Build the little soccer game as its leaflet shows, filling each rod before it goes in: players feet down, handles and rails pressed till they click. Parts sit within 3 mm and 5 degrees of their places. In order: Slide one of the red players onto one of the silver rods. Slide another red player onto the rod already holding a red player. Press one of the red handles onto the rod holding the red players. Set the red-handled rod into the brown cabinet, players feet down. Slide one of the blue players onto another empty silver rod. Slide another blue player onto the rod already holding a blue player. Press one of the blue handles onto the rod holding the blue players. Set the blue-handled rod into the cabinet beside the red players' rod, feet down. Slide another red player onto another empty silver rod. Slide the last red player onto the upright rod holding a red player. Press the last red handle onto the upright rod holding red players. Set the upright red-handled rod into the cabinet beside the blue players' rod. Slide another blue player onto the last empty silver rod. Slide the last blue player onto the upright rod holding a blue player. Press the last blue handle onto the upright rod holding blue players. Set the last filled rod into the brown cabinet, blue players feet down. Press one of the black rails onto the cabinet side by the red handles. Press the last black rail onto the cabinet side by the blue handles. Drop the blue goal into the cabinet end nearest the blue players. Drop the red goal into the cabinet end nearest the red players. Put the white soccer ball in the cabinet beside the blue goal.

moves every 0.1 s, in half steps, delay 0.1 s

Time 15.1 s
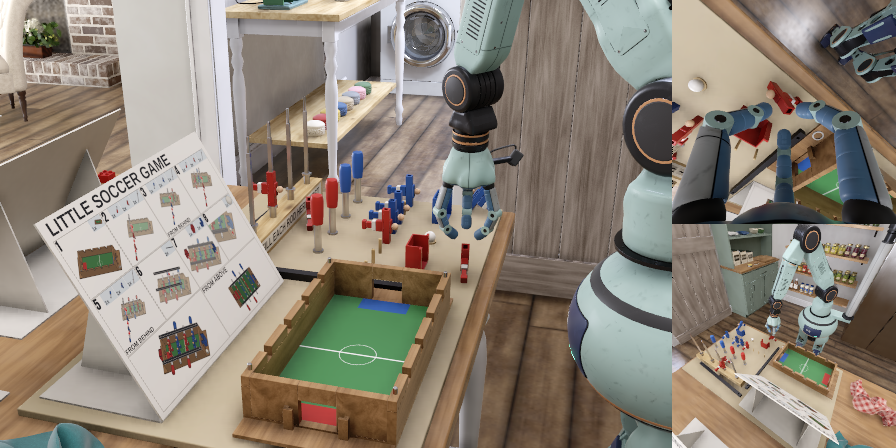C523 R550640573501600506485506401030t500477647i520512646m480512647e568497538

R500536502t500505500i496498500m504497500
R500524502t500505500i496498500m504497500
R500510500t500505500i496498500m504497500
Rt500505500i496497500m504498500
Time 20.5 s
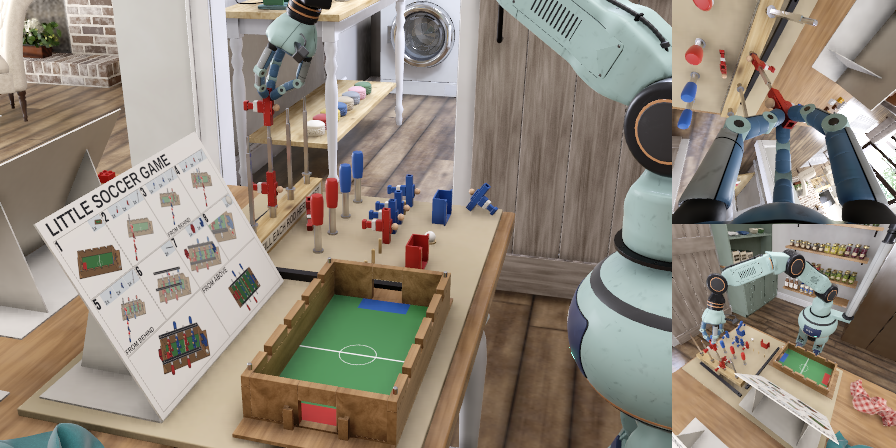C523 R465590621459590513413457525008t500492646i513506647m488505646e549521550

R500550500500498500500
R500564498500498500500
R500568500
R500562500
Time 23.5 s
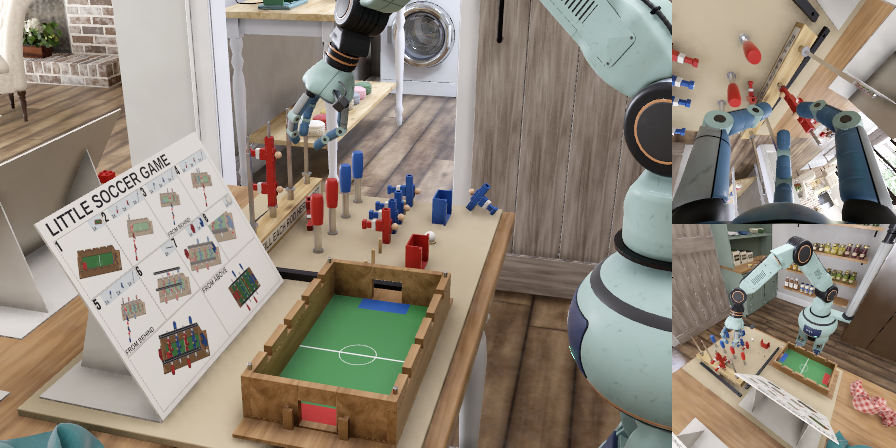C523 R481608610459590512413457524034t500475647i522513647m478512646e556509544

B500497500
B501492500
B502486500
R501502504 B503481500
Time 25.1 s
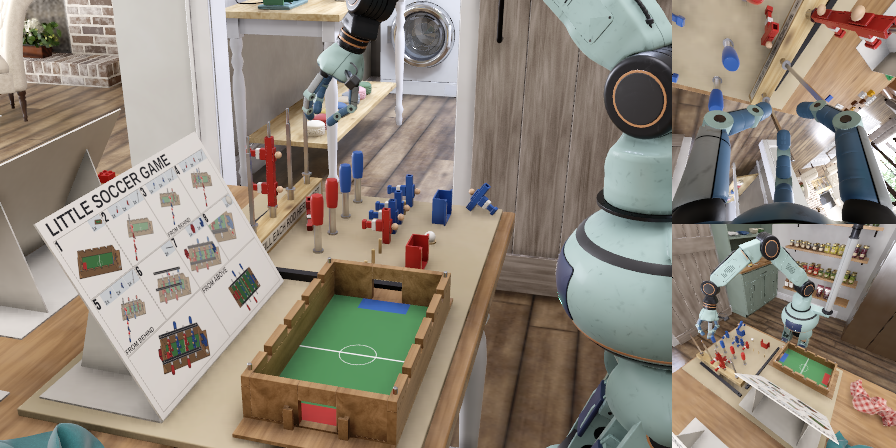C523 R487608651459590512413457524034t500475647i522513647m478512646e562509585

B502484500
B501490500
B501496500
hold
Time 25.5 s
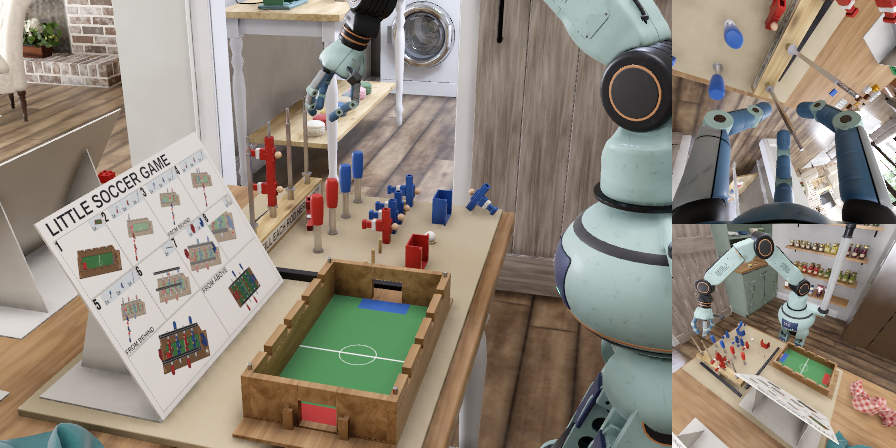C523 R488608658459590512413457524034t500475647i522513647m478512646e563509592

hold
hold
hold
hold
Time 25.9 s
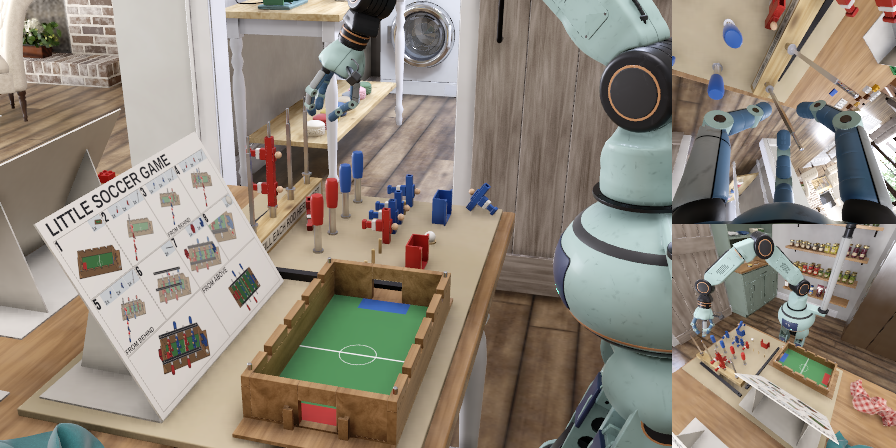C523 R487608657459590512413457524034t500475647i522513647m478512646e563509592

hold
R503508486499500498500t500495500i504502500m496503501
R508518469497502495500t500494500i505503500
R513530441496504493500m496503500
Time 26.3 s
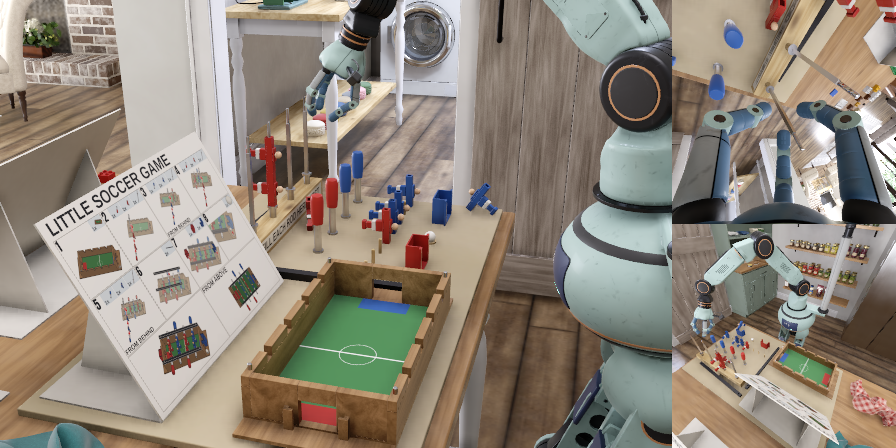C523 R488609656460591511412459524038t500473647i523513647m476513647e562508591

R518540420496504491500
R522548405495502488500
R521552402495500486500
R518558412497500487500
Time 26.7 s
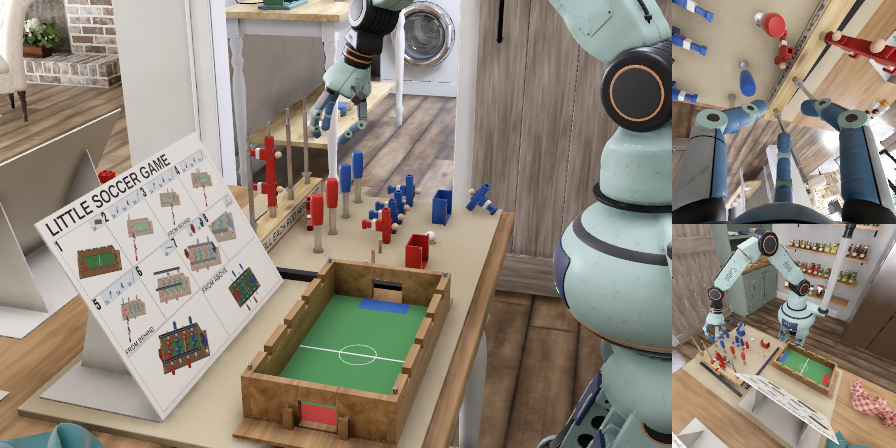C523 R492618638467594509410466527045t500469647i527515647m473515646e561505584

R513560423497500489500
R508550444496500491500
R504534468
R502516486499500498500
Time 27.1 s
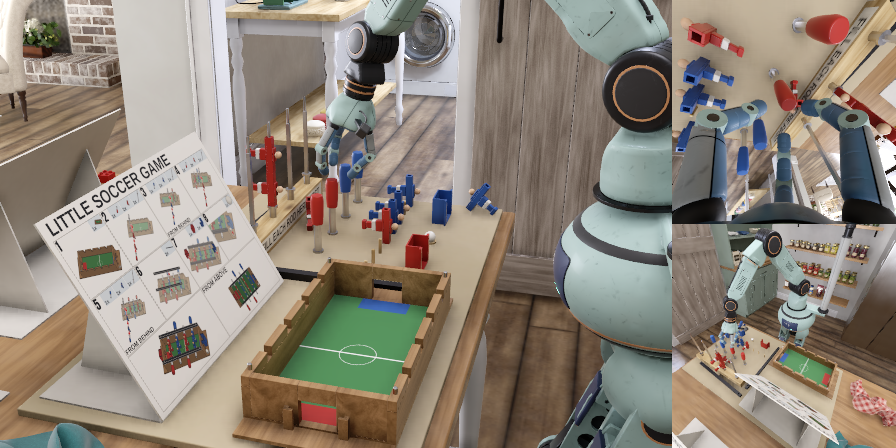C523 R495630624474596508408473528045t500469647i527515647m473515646e557506581

R501506496
hold
hold
R498508501
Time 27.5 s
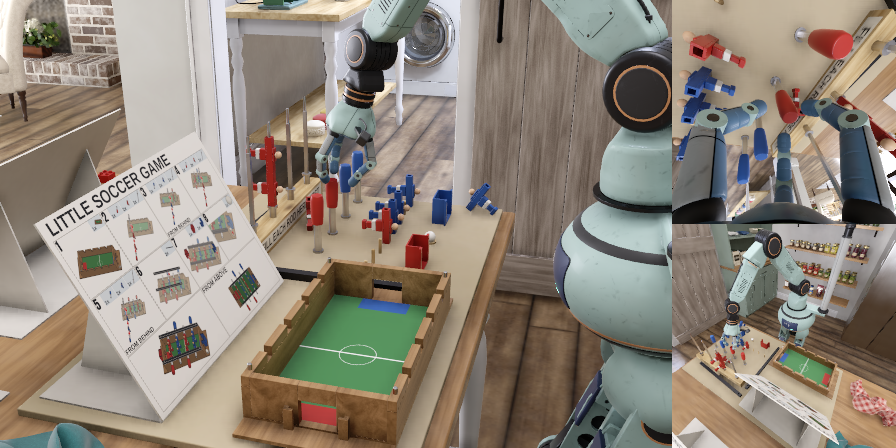C523 R495631622475596507408474528045t500469647i527515647m473515646e556506581

R498516501
R494528500
R491538502t500506500i496497500m504498500
R491542502
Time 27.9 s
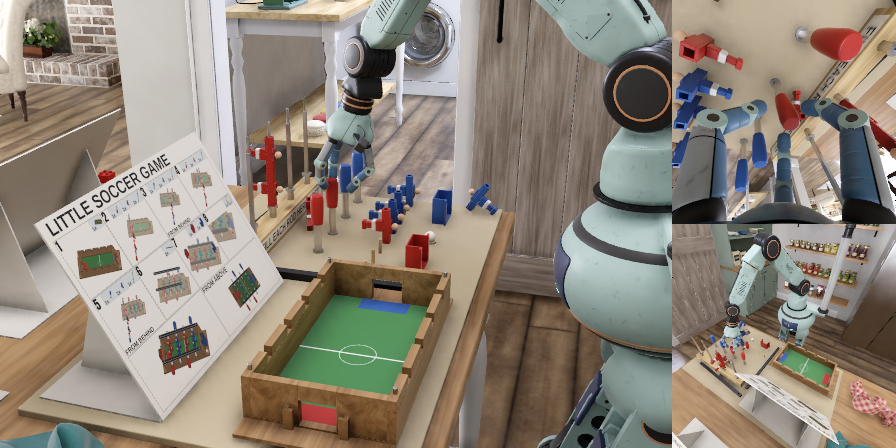C523 R494636623475596507408474528045t500469647i527515647m473515646e555508582

R491536502t500506500i495497500m504498500
R494526500t500506500i495498500m504498500
R496518501t500505500i495498500m504498500
Rt500505500i495498500m504498500
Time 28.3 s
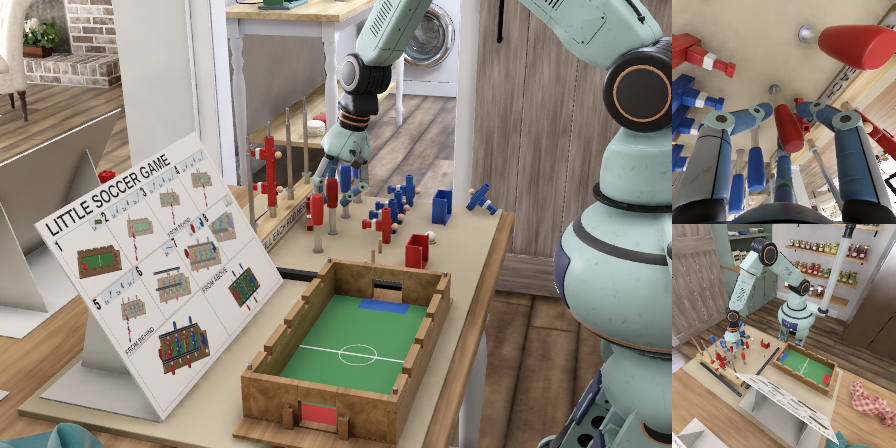C523 R492643623475596507408474528032t500478647i521512647m478513646e551514584

Rt500505500i495497500m504497500
Rt500505500i495497500m504497500
Rt500506500i495497500m504497500
Rt500501500i499499500m504498500
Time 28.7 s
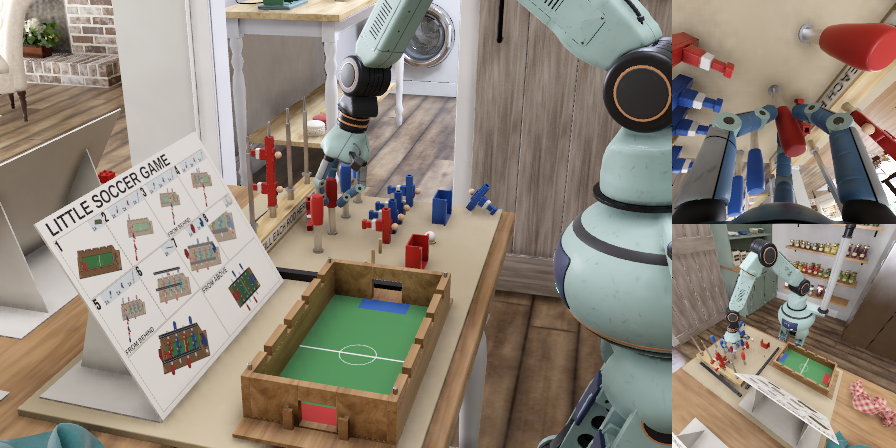C523 R492643623475596507408474528021t500483647i516510647m483510647e550515585

Rt500502499i498498499m501499500
Rt500510495i488492493m511494494
Rt500518491i478487487m519489488
Rt500516492i480488488
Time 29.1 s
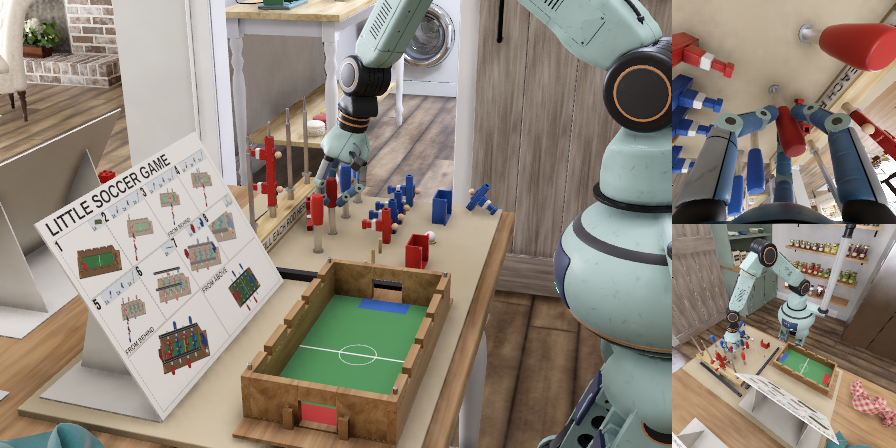C523 R492643623475596507408474528018t500485647i515509647m484509646e550515585

R498490500
R498480500
R498462501
R495448503498500500500t500516492i480488488m519489489
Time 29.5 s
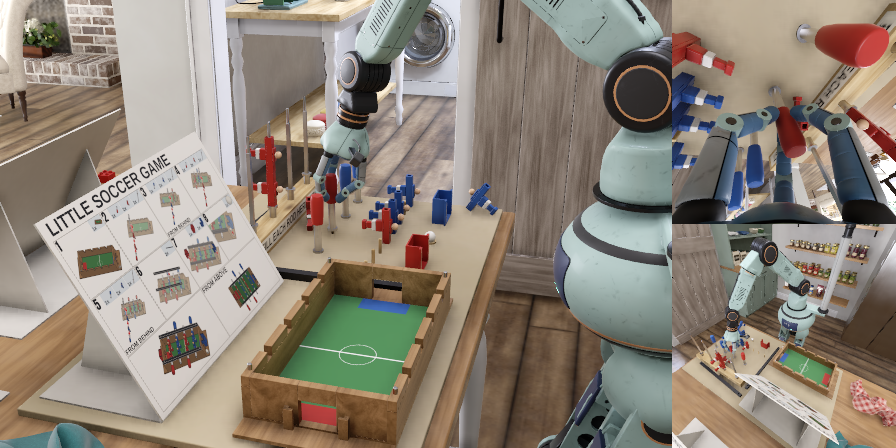C523 R492641623475596507408474528017t500485646i514509647m485509646e551513584

R490436508t500518490i477487485m521488487
R485434511498500500500t500517491i479488487m519489488
R481434510498498501500t500515492i481489488m517490490
R479432509498496500500
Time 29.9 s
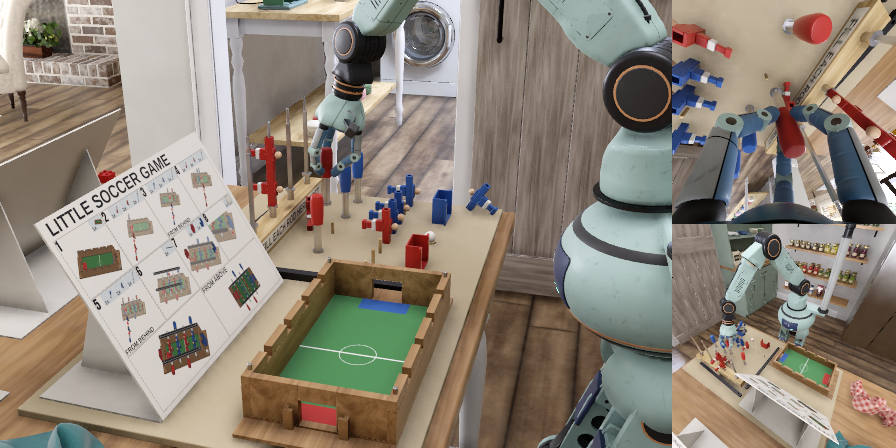C523 R490627625475597506408474528016t500485646i514509646m485509646e555508581

R477432509496496499500
R476432506498496500500
R474432504498496500500
R473434499499496498500
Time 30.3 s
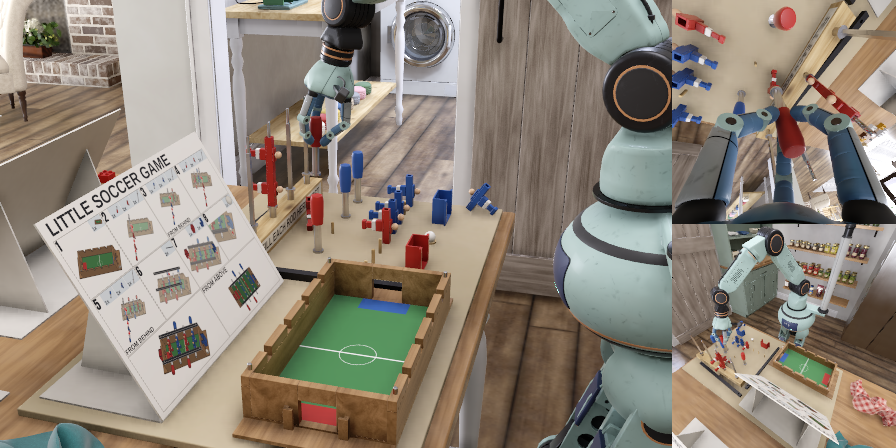C523 R484610626475597503407475525016t500485646i514509646m485509646e558503578

R471432499500494498500
R469432498500494498500
R468438496500494498500
R466438496500494498500
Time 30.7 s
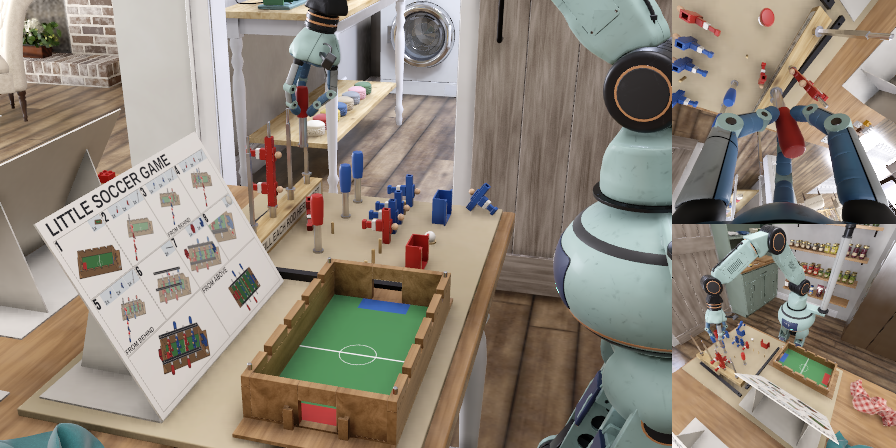C523 R478595625476597503405476521016t500485646i514509646m485509646e558502576

R461438492500494498500
R459444490502494499500
R453458488502492499500
R452470488500492498500
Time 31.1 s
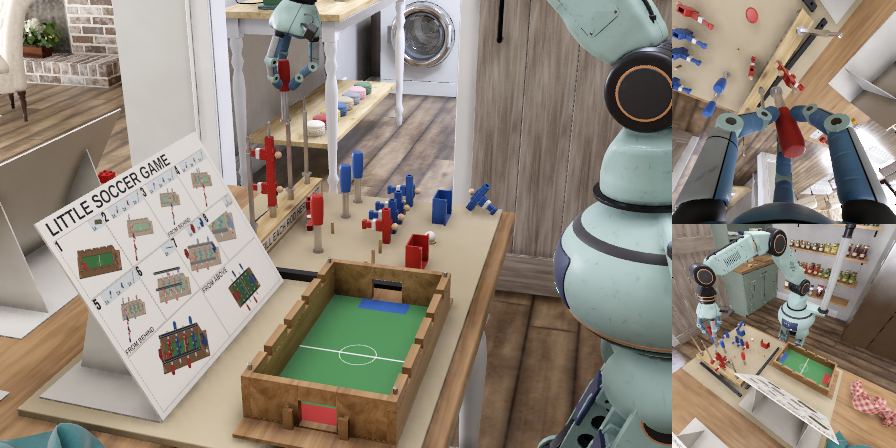C523 R469583623478597503404478516016t500485646i514509646m485508646e555504575

R459488490501496496500
R473498493500498498500
R486502497
hold
